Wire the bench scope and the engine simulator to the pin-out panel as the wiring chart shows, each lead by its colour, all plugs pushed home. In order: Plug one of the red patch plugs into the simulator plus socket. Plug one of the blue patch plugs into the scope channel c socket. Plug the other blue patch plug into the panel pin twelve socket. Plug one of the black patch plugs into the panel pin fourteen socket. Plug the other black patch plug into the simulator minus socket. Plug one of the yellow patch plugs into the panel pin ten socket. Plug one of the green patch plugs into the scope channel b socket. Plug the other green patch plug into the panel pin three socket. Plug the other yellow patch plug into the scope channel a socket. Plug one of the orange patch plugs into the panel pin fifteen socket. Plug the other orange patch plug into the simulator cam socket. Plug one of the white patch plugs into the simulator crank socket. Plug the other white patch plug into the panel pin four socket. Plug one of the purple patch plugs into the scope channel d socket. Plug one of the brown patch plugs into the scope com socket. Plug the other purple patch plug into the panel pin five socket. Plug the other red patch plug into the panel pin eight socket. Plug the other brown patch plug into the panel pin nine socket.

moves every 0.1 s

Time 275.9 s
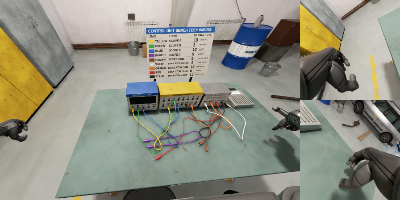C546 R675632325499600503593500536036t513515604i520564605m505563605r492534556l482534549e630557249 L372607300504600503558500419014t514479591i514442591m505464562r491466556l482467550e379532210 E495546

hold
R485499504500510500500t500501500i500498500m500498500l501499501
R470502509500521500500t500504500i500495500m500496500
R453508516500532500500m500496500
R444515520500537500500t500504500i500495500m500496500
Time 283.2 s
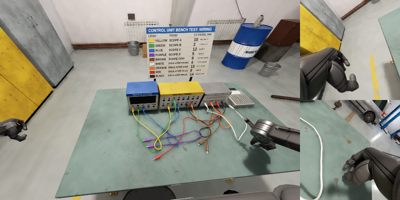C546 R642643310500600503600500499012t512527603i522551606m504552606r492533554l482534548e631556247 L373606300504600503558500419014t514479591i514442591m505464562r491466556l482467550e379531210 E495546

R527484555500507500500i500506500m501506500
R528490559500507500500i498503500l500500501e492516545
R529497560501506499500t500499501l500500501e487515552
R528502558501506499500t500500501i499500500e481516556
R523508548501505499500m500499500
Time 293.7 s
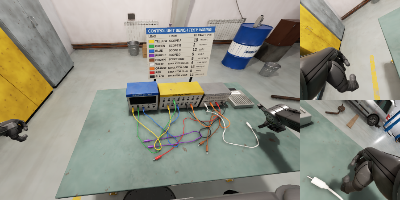C546 R671644332499600506600501504018t514518591i514559591m505536563r492534555l482532550e627565263 L373607299504600503558500419014t514479591i514442591m505464562r491466556l482467550e379532210 E495546

R501501500t500501500
Rt500502499
Rt500503499i500497499m500500499l500500499
R498500501i500499500m500501500
R489502506500499500500t500502499i500498499
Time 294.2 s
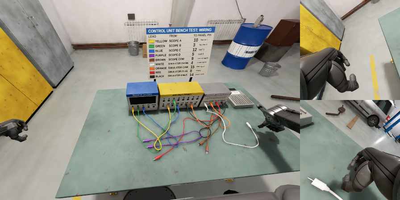C546 R671645332500600507600500505014t514520590i514556591m505536562r492534555l482532550e627565264 L373607300504600503558500419014t514479591i514442591m505464562r491466556l482467550e379532210 E495546

R479504512500498500500t501501501i500501501
R475506514
R476508513500498500500l500500501
R480510511
R483512509500498500500
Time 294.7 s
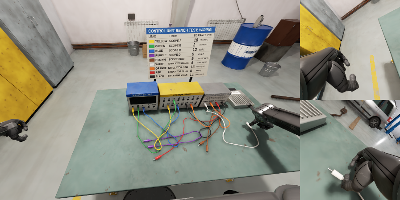C546 R662648338499600507600500508013t515521591i514557592m505537563r492534555l482532550e625567268 L373607300504600503558500419014t514479591i514442591m505464562r491466556l482467550e379532210 E495546

R489513506
R494514502
R499513500
R500511499
hold
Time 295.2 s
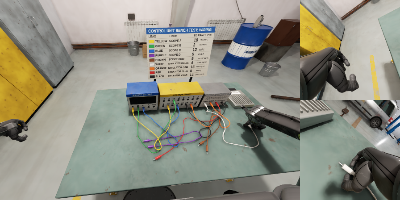C546 R659654339499600507600500509013t515521591i514557592m505537563r492534555l482532550e623570271 L373607299504600503558500419014t514479591i514442591m505464562r491466556l482467550e379532210 E495546

hold
R500501499
Rt499500500
hold
Rt500503500i500497500
R500499499t500505500i500495500
R500498499
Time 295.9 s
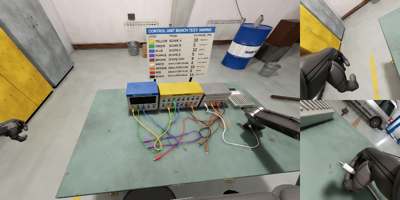C546 R659654339499600507600500509008t514525591i515554592m505537563r492534555l482532550e623570271 L373607300504600503558500419014t514479591i514442591m505464562r491466556l482467550e379532210 E495546

Ri500495500
Ri500495500
R500498499t500501500i501495500
Rt500502500i501495500
R500497499t500499499i500499499
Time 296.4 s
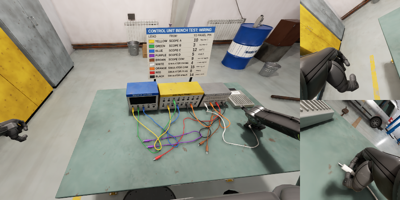C546 R659654339499600507600500509004t514527591i516548592m505537563r492534555l482532550e624570271 L373607299504600503558500419014t514479591i514442591m505464562r491466556l482467550e379532210 E495546

R500496499t501508496i501492495m500500498r500500499l501501499
R500493499t502517490i503485489m500500497r500500498l501500498
R500490499t504522486i505481485l501500498
R500483500t503520487m500500497r500500497l501500498
R499477500501500500500t503521488i505480485l501500498
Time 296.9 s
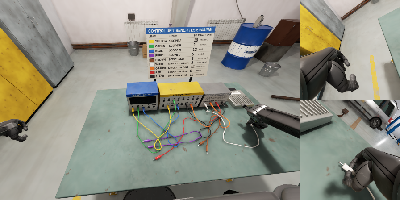C546 R659649339499600507600500509000t515530589i516547591m505537559r492534552l483533548e624569269 L373607299504600503558500419014t514479591i514442591m505464562r491466556l482467550e379532210 E495546

R493470499502500501500t503520488m500500497r500500498l500500498
R483466499504500503500r499500498l500500498
R466464498506500505500m500500497r499500498l500500498
R450465499508499507500
R438469498509499509500m500500498r500501498l500500498
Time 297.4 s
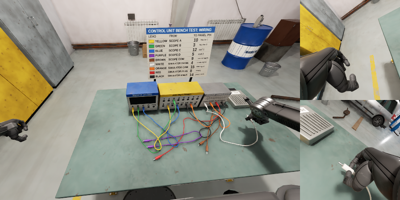C546 R646635339494599515599505509000t515530589i516547591m505537555r492533549l482533545e628562261 L373607300504600503558500419014t514479591i514442591m505464562r491466556l482467550e379532210 E495546

R433473499508498511500m500500498
R431478500507498513500
R430482500506497515500
R429485501504497516500
R428487501502497516500m500501499r500501499l500501499
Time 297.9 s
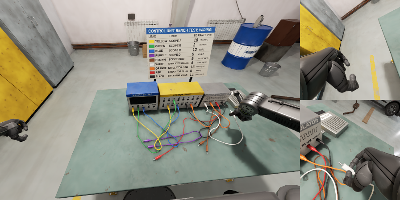C546 R615626340474594524596523514000t515530589i515547591m505537553r492534548l482533544e629559257 L373607300504600503558500419014t514479591i514442591m505464562r491466556l482467550e379532210 E495546

R428489502499497516500
R427491503497497516500e494504524
R427494504495497515500e491504531
R427496504494497514500
R427499506492498512500
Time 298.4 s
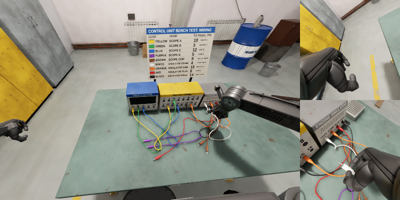C546 R583623341454587517589544516000t515530589i515547591m505538552r492535547l482534543e626561267 L373607300504600503558500419014t514479591i514442591m505464562r491466556l482467550e379532210 E495546

R426502507491498511500e477503549
R427508509490498510500e470496555
R432513511490498508500e465487556
R447519513491499505500e465487549
R465522514493500504500e469492538
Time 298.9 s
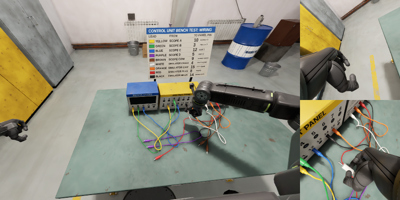C546 R553628345444583504582556510000t515530589i515547591m505538552r492535547l482534543e613559290 L373607299504600503558500419014t514479591i514442591m505464562r491466556l482467550e379532210 E495546

R482517514496500502500i505479484r500501499l500501500
R493509513
R499502509
hold
hold
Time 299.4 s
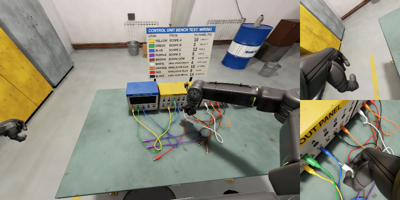C546 R550631350443582501582557508000t515529589i516547592m505538552r492536547l482535543e607558296 L373606299504600503558500419014t514479591i514442591m505464562r491466556l482467550e379531210 E495546

hold
R500501507
R500502516499501500500
R499502525
R499502528
R499501526
